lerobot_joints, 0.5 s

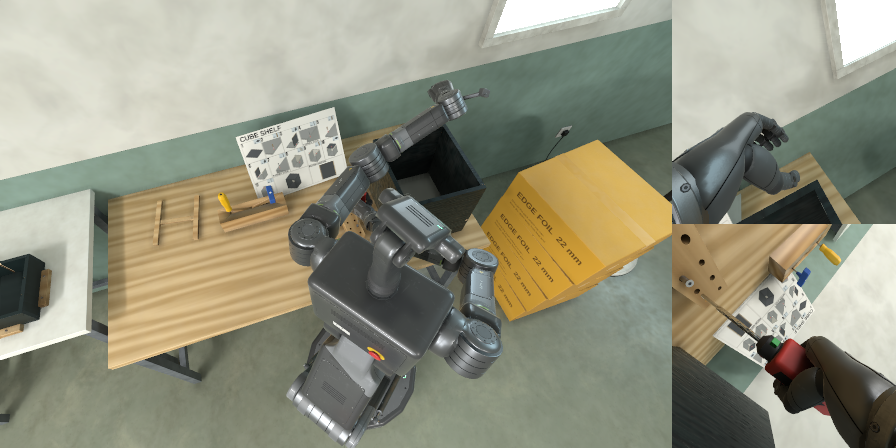R joints 60 -6 -100 92 -24 -42 -5, 387 295 986, 92 38 -9, -39 91 -13, 0, tips 19 38 119, 20 51 121, 6 31 98, -10 35 107, -24 47 99. L joints 83 7 -50 44 6 -76 76, 766 199 1169, 45 3 -89, -63 -70 -34, 48, tips 15 -16 125, 21 -78 126, 4 -78 125, -12 -78 122, -27 -81 110. Torso joints 357. Base. Camera -278 -88 2033, 41 31 -86, 58 -81 -2
{"right_j1.pos": 60.1, "right_j2.pos": -5.7, "right_j3.pos": -100.4, "right_j4.pos": 91.5, "right_j5.pos": -23.9, "right_j6.pos": -41.6, "right_j7.pos": -4.6, "right_grip.pos": 0, "right_thumb_x.pos": 19.1, "right_thumb_y.pos": 37.6, "right_thumb_z.pos": 119.4, "right_index_x.pos": 20.3, "right_index_y.pos": 50.6, "right_index_z.pos": 120.8, "right_middle_x.pos": 5.6, "right_middle_y.pos": 30.7, "right_middle_z.pos": 98.1, "right_ring_x.pos": -10.2, "right_ring_y.pos": 35.3, "right_ring_z.pos": 106.8, "right_little_x.pos": -24.0, "right_little_y.pos": 47.1, "right_little_z.pos": 99.3, "left_j1.pos": 83.5, "left_j2.pos": 7.3, "left_j3.pos": -50.3, "left_j4.pos": 44.0, "left_j5.pos": 6.1, "left_j6.pos": -76.0, "left_j7.pos": 76.2, "left_grip.pos": 50, "left_thumb_x.pos": 15.0, "left_thumb_y.pos": -15.7, "left_thumb_z.pos": 124.5, "left_index_x.pos": 20.9, "left_index_y.pos": -78.1, "left_index_z.pos": 125.6, "left_middle_x.pos": 3.7, "left_middle_y.pos": -78.5, "left_middle_z.pos": 125.0, "left_ring_x.pos": -12.4, "left_ring_y.pos": -78.5, "left_ring_z.pos": 121.9, "left_little_x.pos": -27.3, "left_little_y.pos": -81.0, "left_little_z.pos": 109.6, "t1.pos": 356.9, "forward.pos": 0.0, "left.pos": 0.0, "turn_left.pos": 0.0}

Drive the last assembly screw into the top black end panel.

{"right_j1.pos": 55.0, "right_j2.pos": -5.3, "right_j3.pos": -97.9, "right_j4.pos": 89.4, "right_j5.pos": -26.3, "right_j6.pos": -38.6, "right_j7.pos": -7.8, "right_grip.pos": 0, "right_thumb_x.pos": 19.6, "right_thumb_y.pos": 69.3, "right_thumb_z.pos": 104.9, "right_index_x.pos": 19.4, "right_index_y.pos": 34.0, "right_index_z.pos": 112.9, "right_middle_x.pos": 6.3, "right_middle_y.pos": 22.7, "right_middle_z.pos": 83.1, "right_ring_x.pos": -10.2, "right_ring_y.pos": 32.8, "right_ring_z.pos": 104.6, "right_little_x.pos": -19.2, "right_little_y.pos": 38.3, "right_little_z.pos": 93.9, "left_j1.pos": 83.4, "left_j2.pos": 7.3, "left_j3.pos": -50.4, "left_j4.pos": 44.0, "left_j5.pos": 6.1, "left_j6.pos": -75.9, "left_j7.pos": 76.2, "left_grip.pos": 50, "left_thumb_x.pos": 14.6, "left_thumb_y.pos": -16.2, "left_thumb_z.pos": 124.7, "left_index_x.pos": 20.9, "left_index_y.pos": -77.4, "left_index_z.pos": 125.6, "left_middle_x.pos": 3.8, "left_middle_y.pos": -77.7, "left_middle_z.pos": 125.7, "left_ring_x.pos": -12.3, "left_ring_y.pos": -78.4, "left_ring_z.pos": 122.0, "left_little_x.pos": -27.4, "left_little_y.pos": -81.0, "left_little_z.pos": 109.6, "t1.pos": 357.7, "forward.pos": 0.1, "left.pos": -0.1, "turn_left.pos": 0.0}
